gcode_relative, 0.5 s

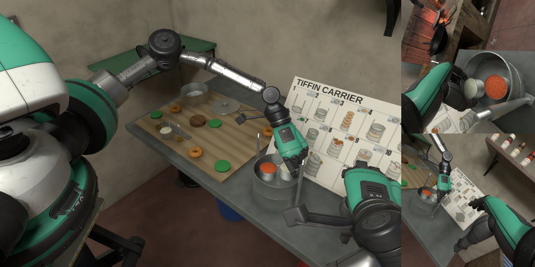R 651 38 277, 8 38 -92, 20 90 39, 96, tips 15 -12 123, 21 106 124, 4 106 125, -13 107 122, -28 104 102. L 590 299 111, 24 11 -97, -28 96 4, 29, tips 15 -16 124, 15 -75 125, 6 -45 63, -10 -42 56, -22 -42 51. Base. Camera 483 -313 706, -19 78 -60, 98 16 -10

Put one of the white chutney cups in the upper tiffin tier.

T2 G91 G1 X-0.1 Y-0.3 Z-7.2 A0.0 B0.0 C0.0 S14.0
T2 M100 (thumb) -2.2 0.0 -0.8
T2 M100 (ring) 0.5 -1.5 -0.7
